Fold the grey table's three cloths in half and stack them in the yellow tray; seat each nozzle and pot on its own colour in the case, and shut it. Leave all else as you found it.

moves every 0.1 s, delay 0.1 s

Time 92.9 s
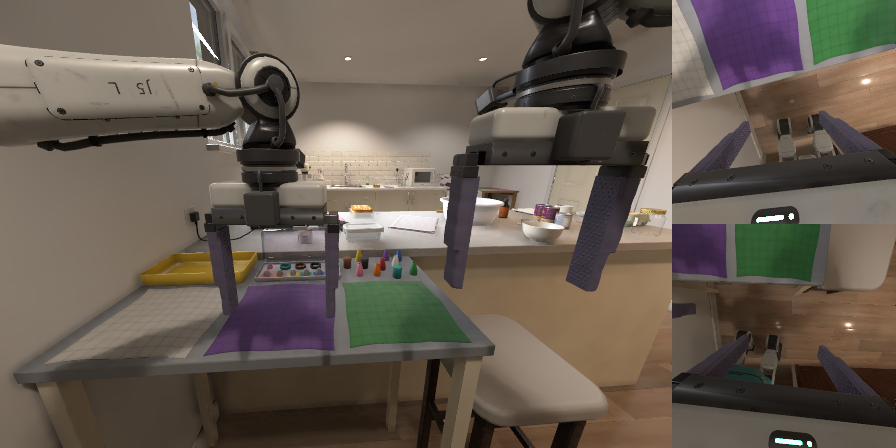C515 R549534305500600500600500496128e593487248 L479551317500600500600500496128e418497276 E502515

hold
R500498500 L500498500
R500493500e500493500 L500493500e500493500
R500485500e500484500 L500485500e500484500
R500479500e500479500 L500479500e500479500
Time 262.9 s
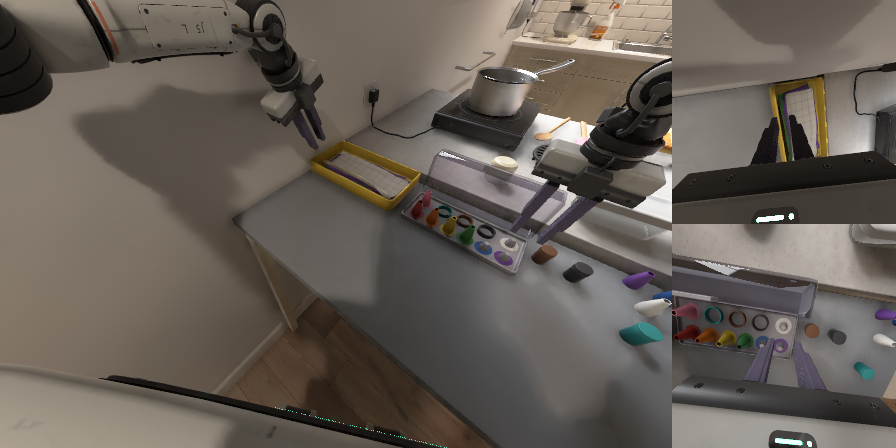C548 R600589319499600500577501436035e625524248 L486574386526590535559457568020e421509305 E510548

R539501481
R539500482
R539500482499500499503
R540500482
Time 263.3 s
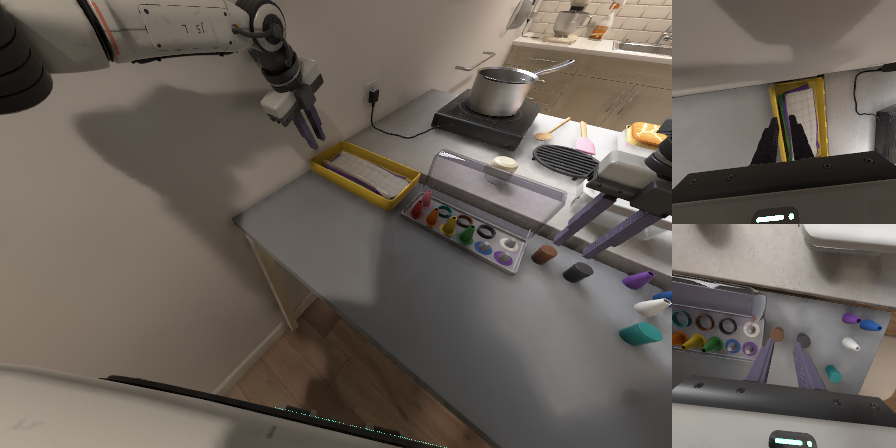C548 R617589311499600500577501436035e630526237 L486574386526590535559457568020e421509305 E510548

R540500483
R540500483500500500500
R540501483
R540501483
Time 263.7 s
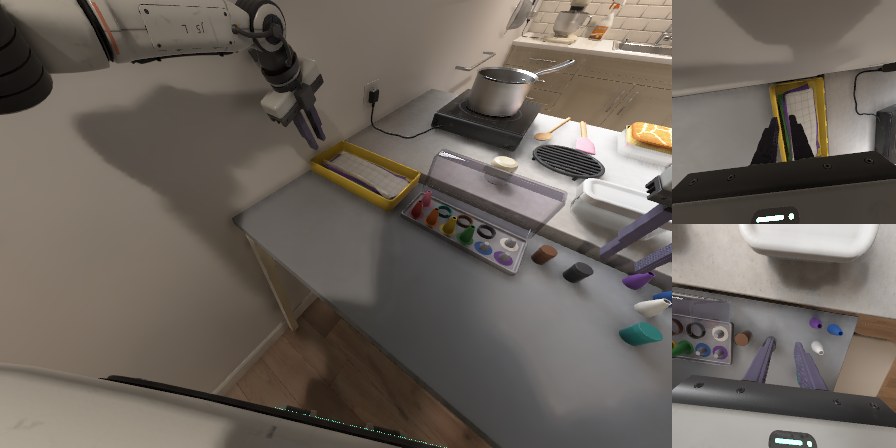C548 R634589303499600500577501436038e633529228 L486574386526590535559457568020e421509305 E510548

R539501483
R537502484
R533505486
R527507489
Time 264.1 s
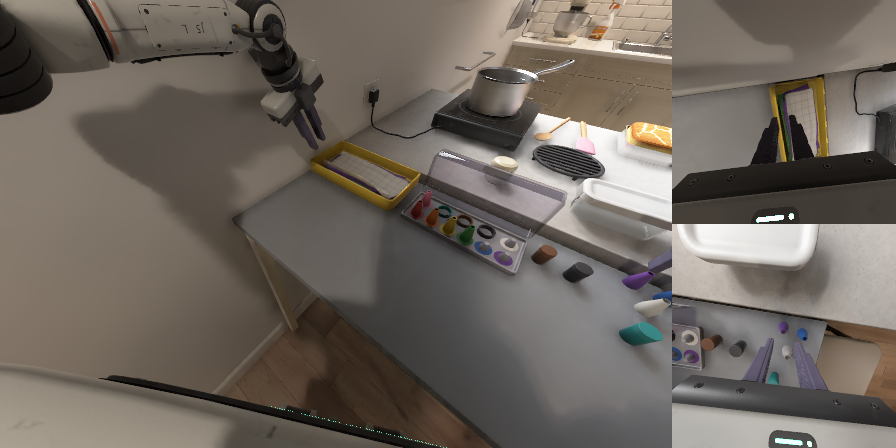C548 R650590296499600500577501436038e634530224 L486574386526590535559457568020e421509305 E510548

R520508492e500499496
R513507495
R508504497
hold
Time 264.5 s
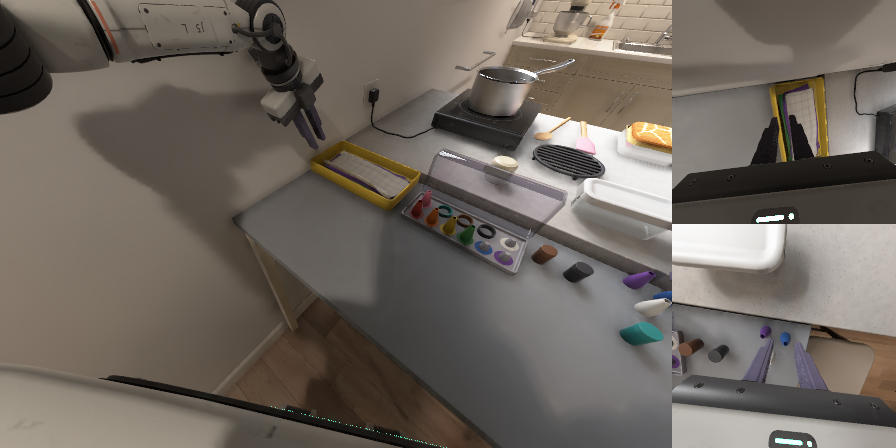C548 R657593294499600500577501436038e634530223 L486574386526590535559457568020e421509305 E510548

hold
hold
R500502500
R500504500500500500497
R500507499
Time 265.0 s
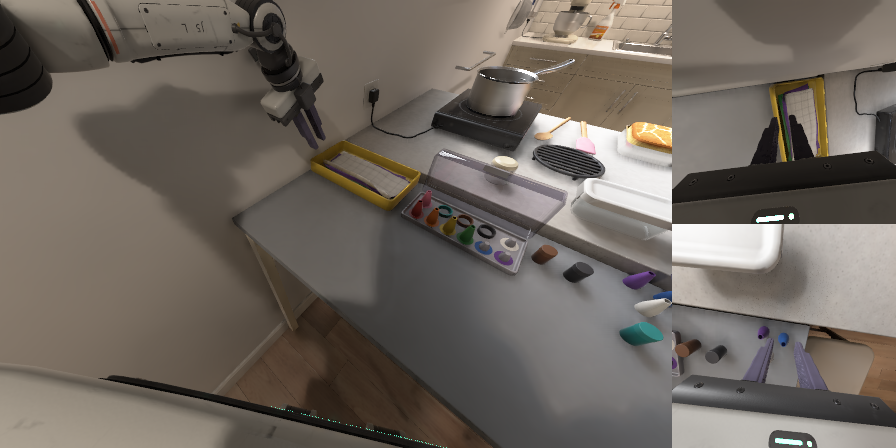C548 R657594294500600500577500436038e634530222 L486574386526590535559457568020e421509305 E510548

R500511499
R501515500500500499500
R501517500
R500518500
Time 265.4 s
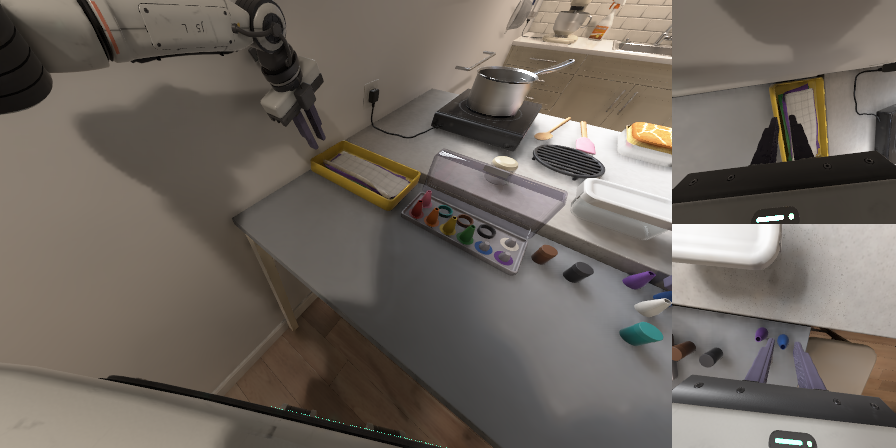C548 R657599294500600500577500436035e634532222 L486574386526590535559457568020e421509305 E510548

R500516500
R500511500
R500506500
R500503500
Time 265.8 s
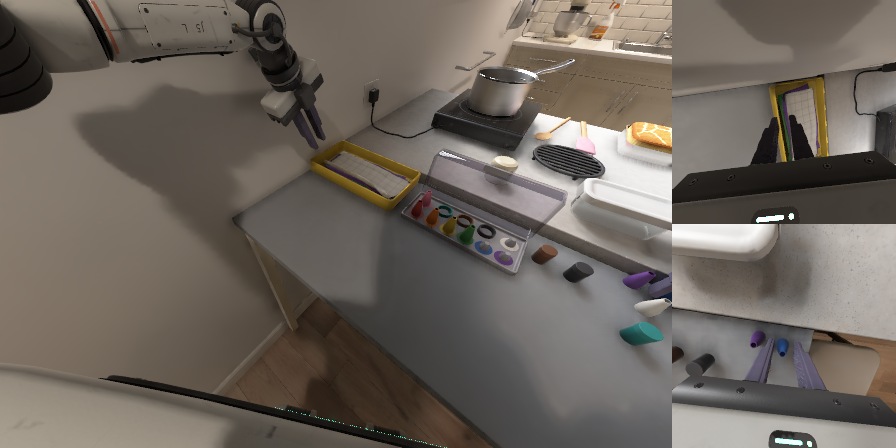C548 R657605293500600500577500436035e634533222 L486574386526590535559457568020e421509305 E510548

hold
hold
R500500500500500500497
hold
hold
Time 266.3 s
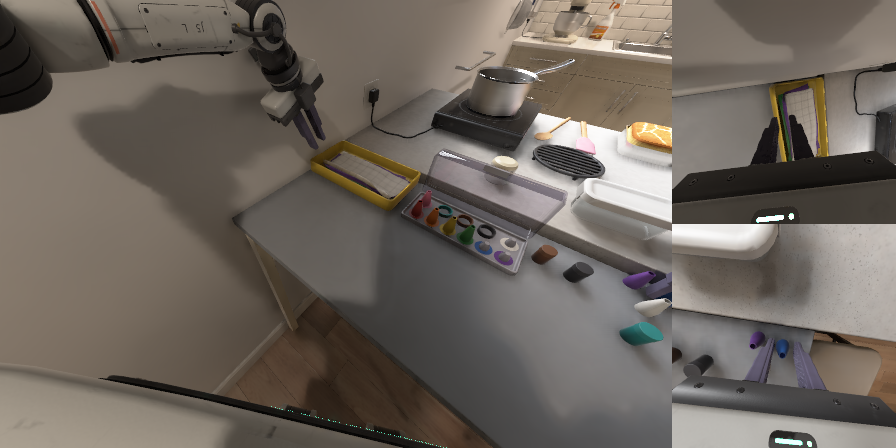C548 R657605293500600500577500436035e634533222 L486574386526590535559457568020e421509305 E510548

hold
R500500500500500500497
hold
R500500500500500500497
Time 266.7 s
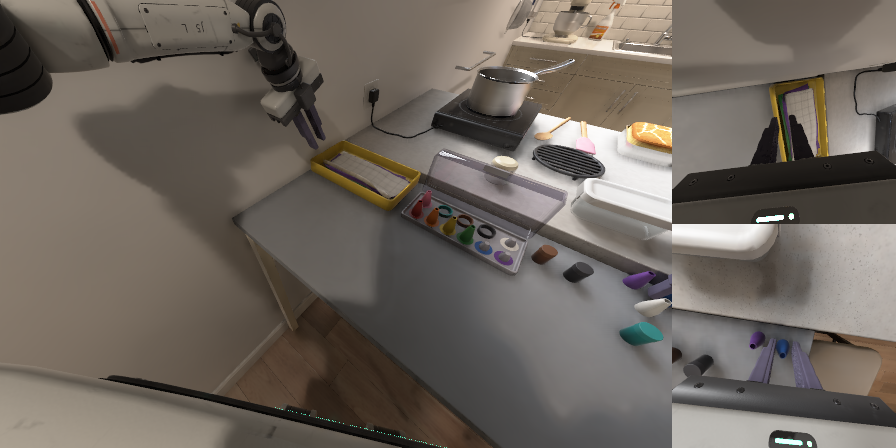C548 R657605293500600500577500436029e634533222 L486574386526590535559457568020e421509305 E510548

hold
R500500500500500500497
hold
R500500500500500500497
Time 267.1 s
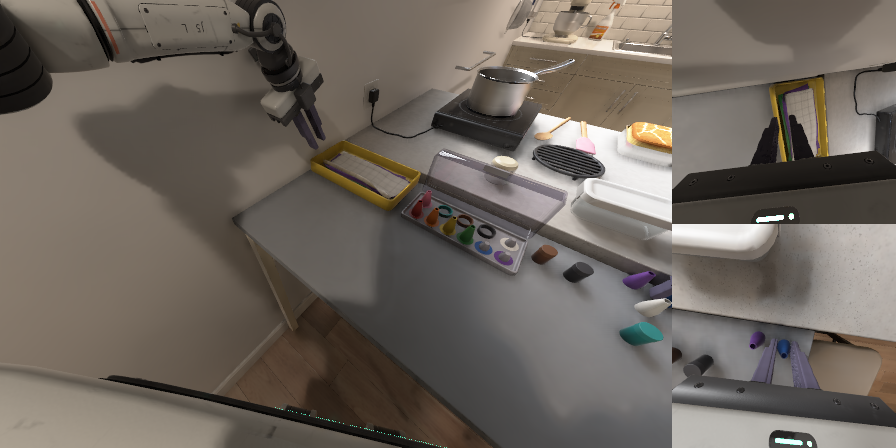C548 R657605293500600500577500436024e634533222 L486574386526590535559457568020e421509305 E510548

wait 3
R500497500
R500494500
R500489500
R500484500
R499480501
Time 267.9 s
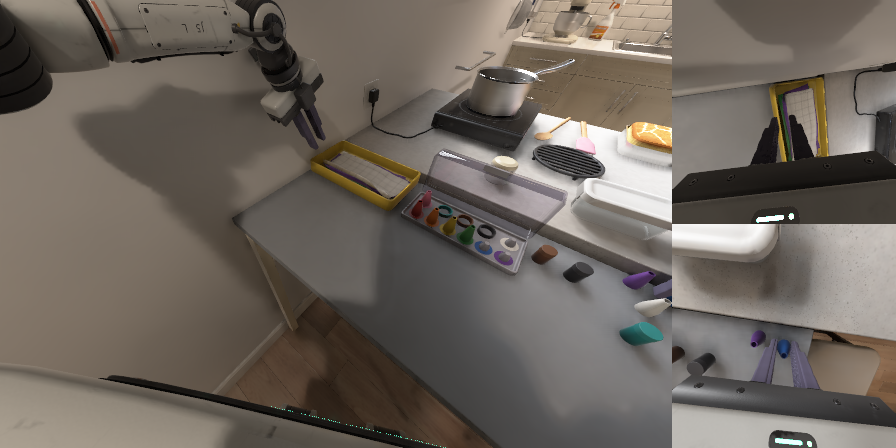C548 R657602293500600500577500436024e634532222 L486574386526590535559457568020e421509305 E510548

R496478501
R492478503
R487480506
R480485509
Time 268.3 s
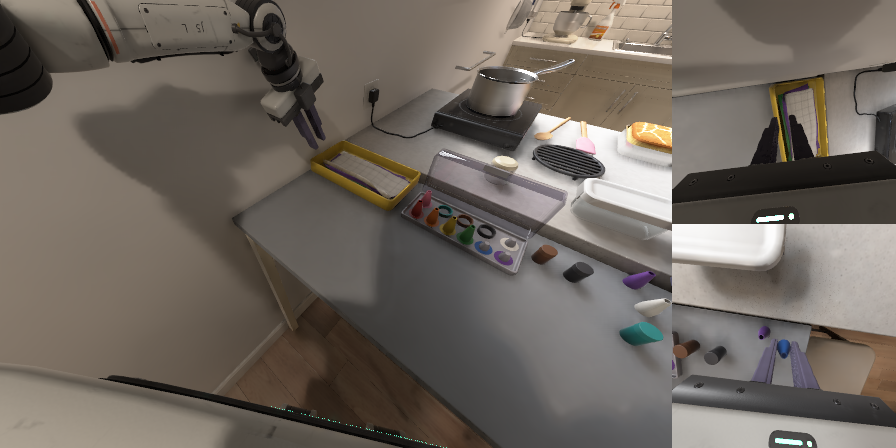C548 R655593294500600500577500436024e634530223 L486574386526590535559457568020e421509305 E510548

R473490512
R467495514500500501500
R463498516e498494511
R460500517e497493513
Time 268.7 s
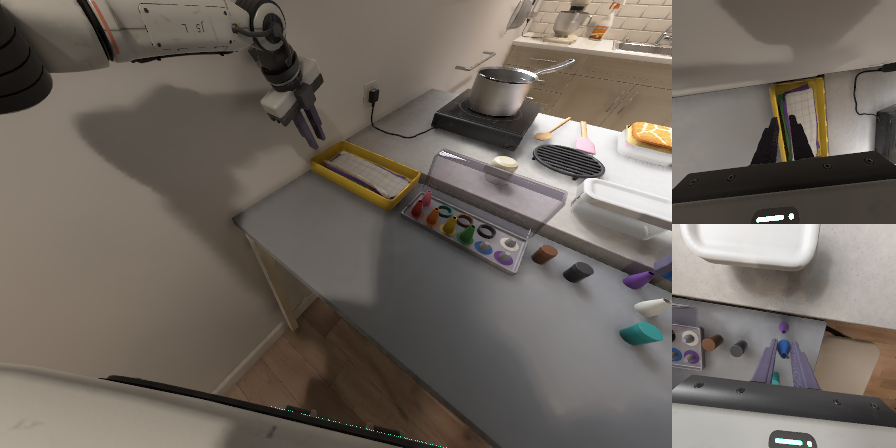C548 R643589300500600500577500436024e633529226 L486574386526590535559457568020e421509305 E510548

R460500517e496493517
R460500517
R460500517
R460500517
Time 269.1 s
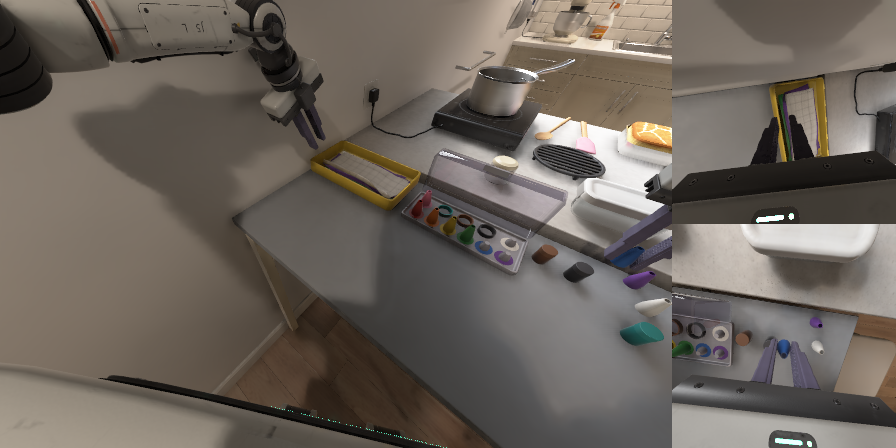C548 R625589307500600500577500436024e631526234 L486574386525590535559457568020e421509305 E510548

R460500517
R460500517
R460500516
R460500516
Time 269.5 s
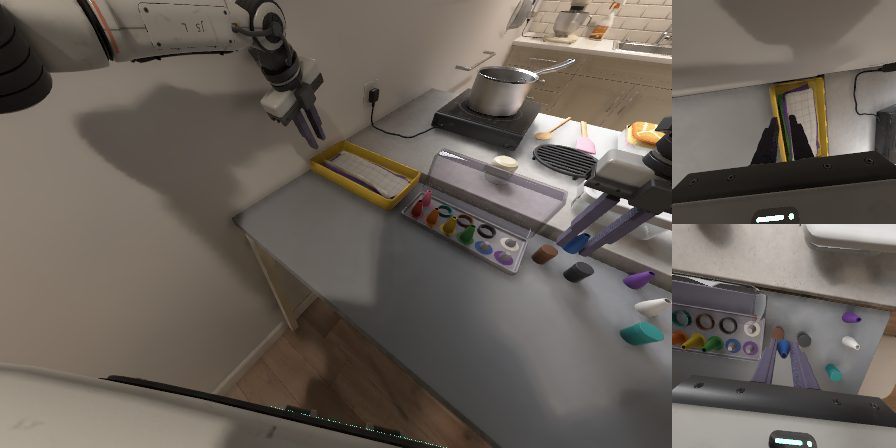C548 R608589315500600500577500436024e627524244 L486574386525590535559457568020e421509305 E510548

R460500516e487493525
R463503514e487494523
R467505513e487496521
R474508510
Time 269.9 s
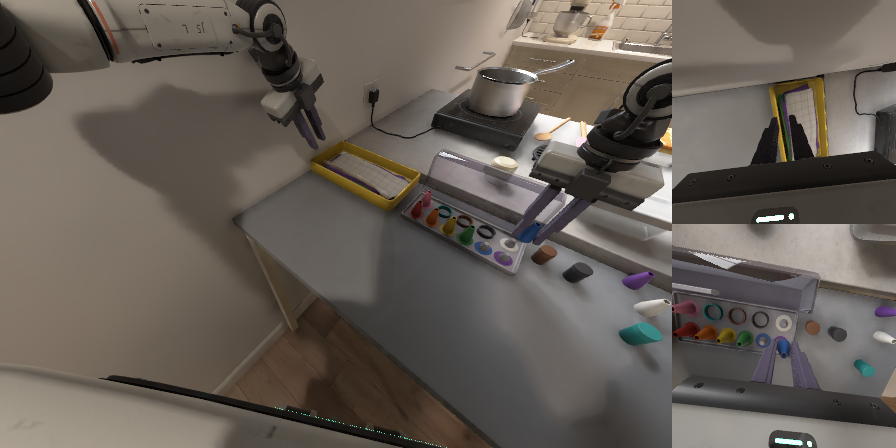C548 R591590321500600500577500436024e622522254 L486574386526590535559457568020e421509305 E510548

R481509508
R488507505
R493504503
R497502501
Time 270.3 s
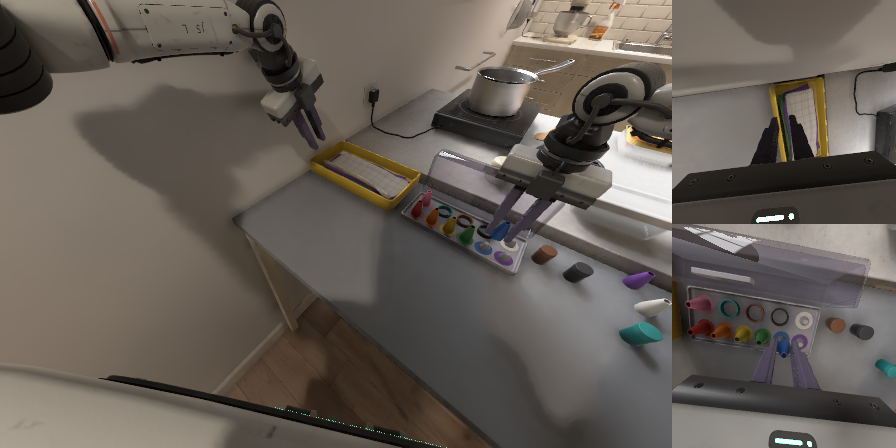C548 R583593324500600500577500436024e619523258 L486574386525590535559457568020e421509305 E510548

hold
hold
R500501500
R500502501
R500503501
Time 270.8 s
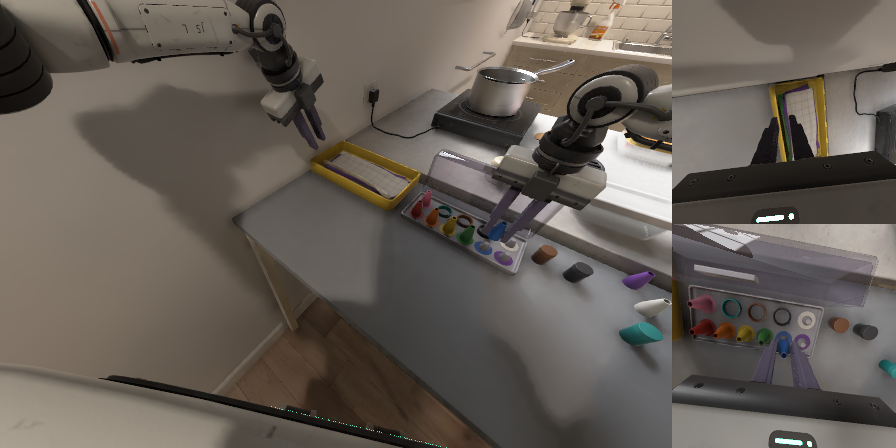C548 R583594324500600500577500436024e619523258 L486574386526590535559457568020e421509305 E510548

R500505500
R499506500
R499506500
R500505500
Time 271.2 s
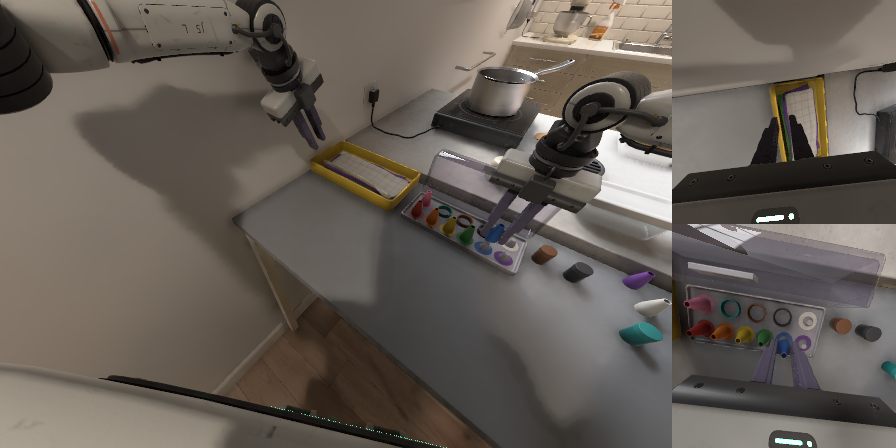C548 R583596324500600500577500436024e619524259 L486574386526590535559457568020e421509305 E510548

R500505500
R500506500
R500506500
R500506500
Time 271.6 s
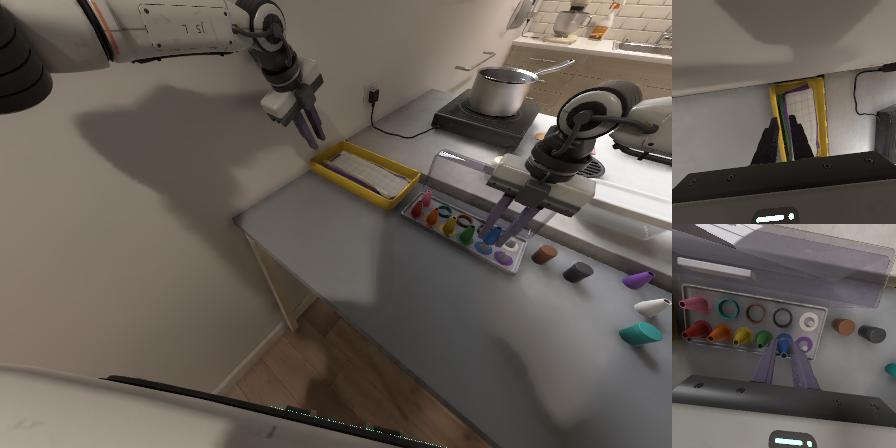C548 R583598324500600500577500436024e619525259 L486574386526590535559457568020e421509305 E510548

R500506500
R500505500
R500505500
R500506500
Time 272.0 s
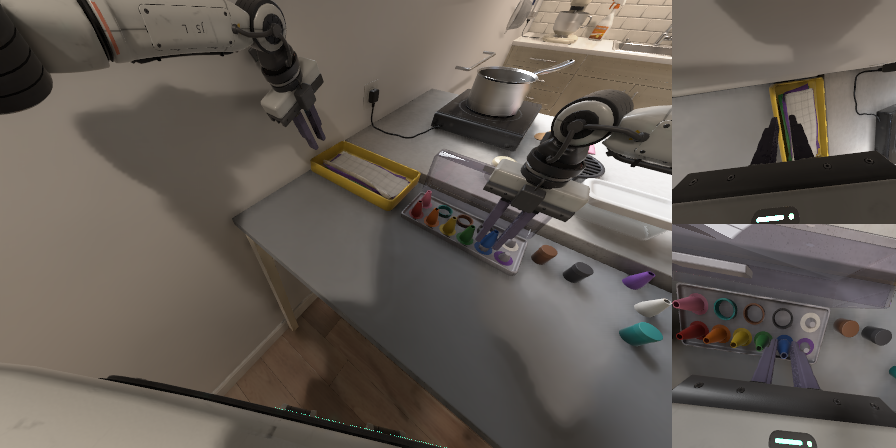C548 R583600324500600500577500436024e619526259 L486574386526590535559457568020e421509305 E510548

R500506500
R500505500
R500505501
R500504501
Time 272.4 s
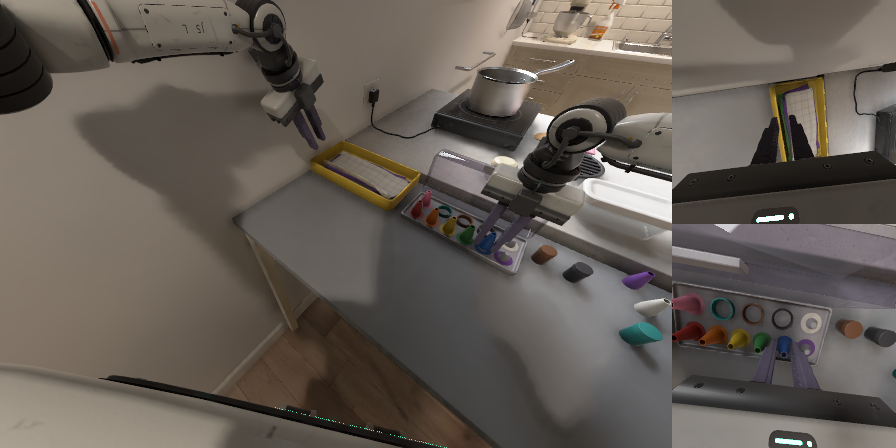C548 R583603324500600500577500436024e619527259 L486574386526590535559457568020e421509305 E510548

R500503501
R500502501
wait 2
R500500500
hold
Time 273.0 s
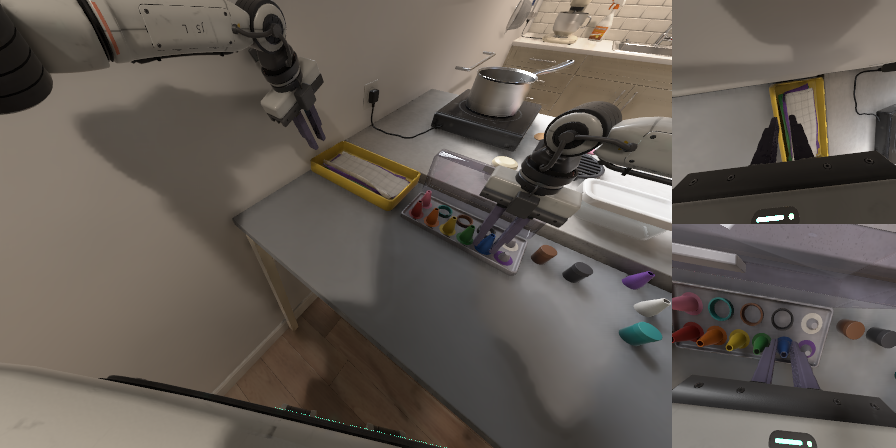C548 R583604324500600500577500436024e619527259 L486574386526590535559457568020e421509305 E510548

hold
hold
R500500501500500500505
hold
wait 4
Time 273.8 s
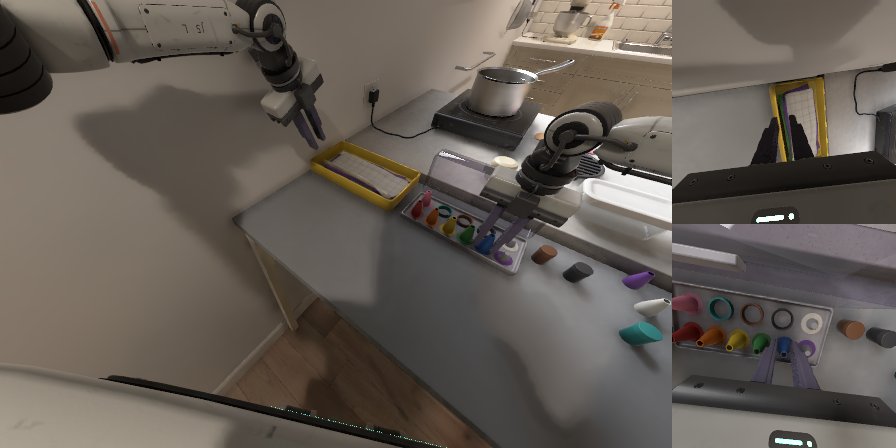C548 R583604324500600500577500436024e619527259 L486574386526590535559457568020e421509305 E510548

hold
hold
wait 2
R500499499
R500497500
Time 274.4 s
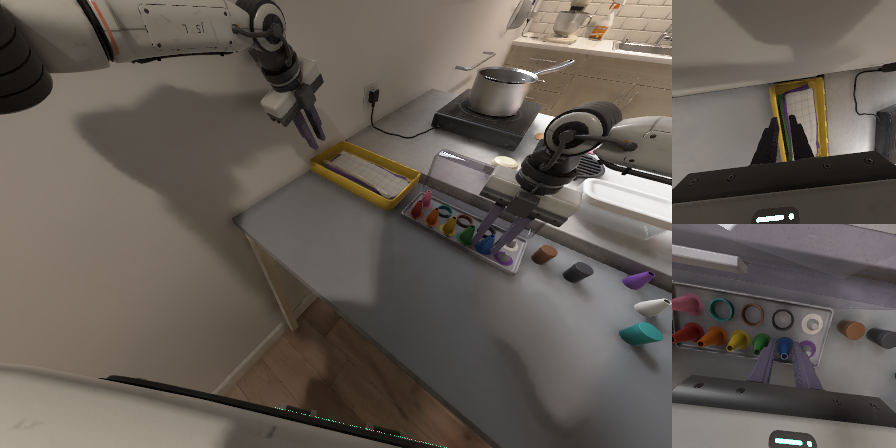C548 R583603324500600500577500436029e619527259 L486574386526590535559457568020e421509305 E510548

R500491500
R500486500
R501482500
R503480499500500499500
